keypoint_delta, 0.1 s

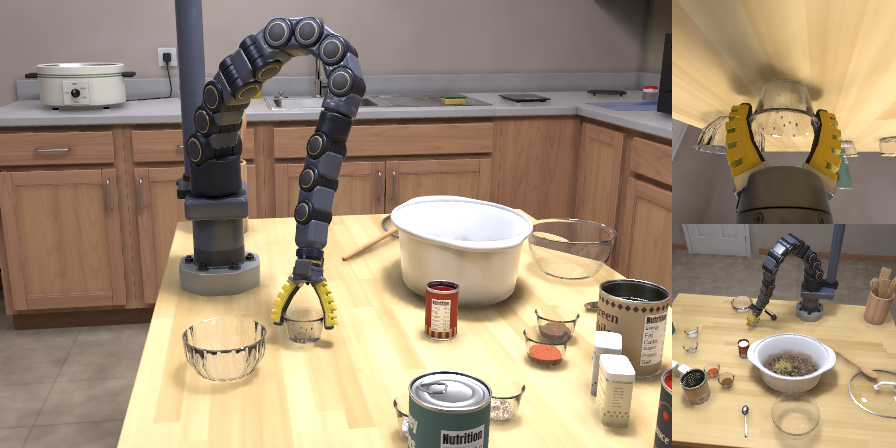R -53 468 1111, -9 91 -41, 98 -1 -22, 64. Camera 1256, 0 27 96, 100 0 0

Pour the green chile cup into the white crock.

R500505500485500503515500497
